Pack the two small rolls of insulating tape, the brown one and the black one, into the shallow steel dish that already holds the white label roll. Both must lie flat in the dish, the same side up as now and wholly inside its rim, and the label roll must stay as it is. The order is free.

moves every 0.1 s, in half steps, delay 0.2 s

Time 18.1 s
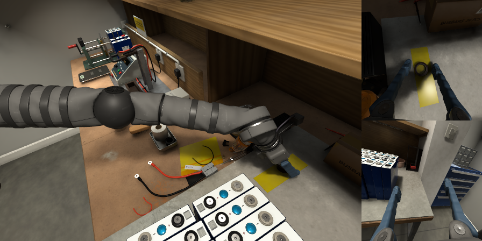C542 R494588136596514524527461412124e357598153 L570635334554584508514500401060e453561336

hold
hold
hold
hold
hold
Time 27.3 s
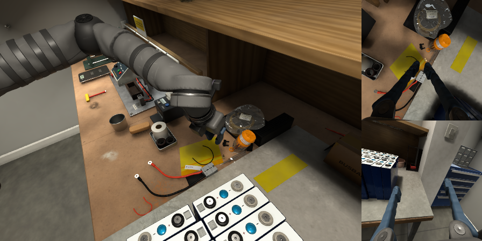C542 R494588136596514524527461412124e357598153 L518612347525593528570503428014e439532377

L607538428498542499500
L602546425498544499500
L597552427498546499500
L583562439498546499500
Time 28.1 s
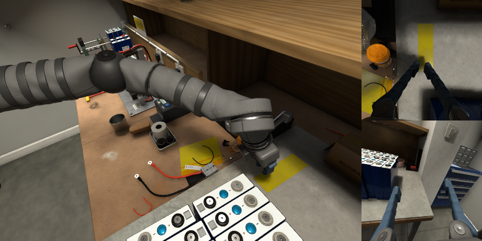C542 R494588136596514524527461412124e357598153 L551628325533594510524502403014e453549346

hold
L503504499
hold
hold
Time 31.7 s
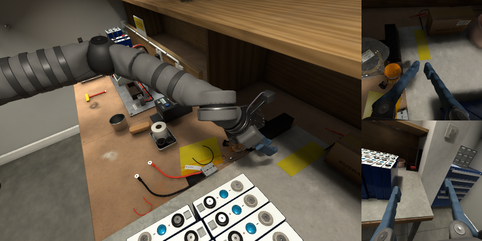C542 R494588136596514524527461412124e357598153 L547610335560580510515500401014e441539374

L374468516496500529540
L390476514497500525540
L414482511497500521540
L447490507498500514540
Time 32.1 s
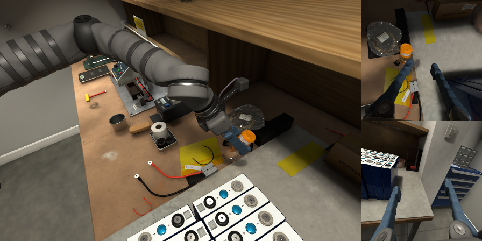C542 R494588136596514524527461412124e357598153 L526604338547588508516500401054e432530384

L474496504499500508540
L493500501498500504530
hold
hold
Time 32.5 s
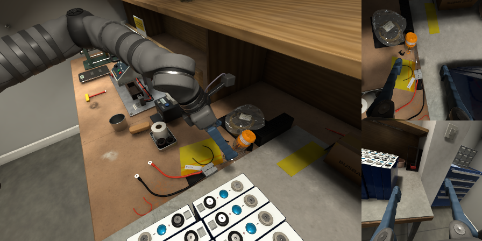C542 R494588136596514524527461412124e357598153 L519603338542590507515500401124e429528387

L500500500
hold
hold
hold
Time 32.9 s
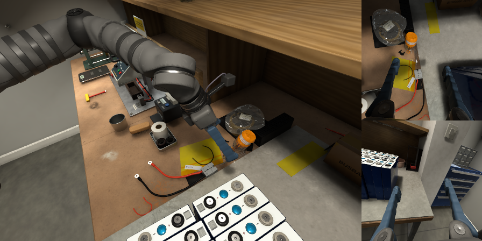C542 R494588136596514524527461412124e357598153 L519603338542591506516500401124e429528387

hold
hold
hold
hold
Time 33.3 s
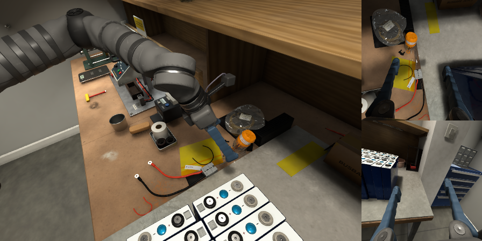C542 R494588136596514524527461412124e357598153 L519603338542591506516500401124e429528387

hold
hold
hold
hold
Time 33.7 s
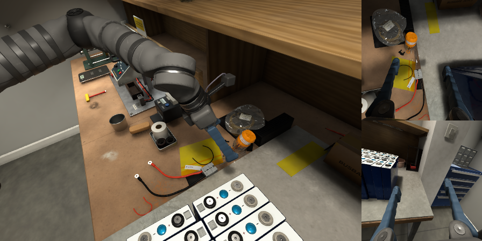C542 R494588136596514524527461412124e357598153 L519603338542591506516500401124e429528387

done
